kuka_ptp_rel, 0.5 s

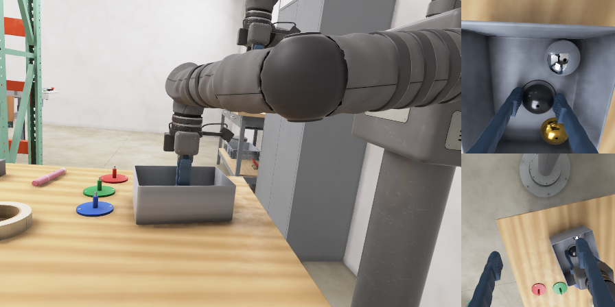R joints 106 37 -82 119 -112 122 -142, 400 -115 267, 0 0 -100, -7 100 0, 124. L joints 79 19 -90 87 -133 104 -135, 540 32 20, 0 0 -100, -16 99 0, 53. Camera 494 700 282, -8 -98 -21, -99 5 11

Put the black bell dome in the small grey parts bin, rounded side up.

L: GRIP(68.9)
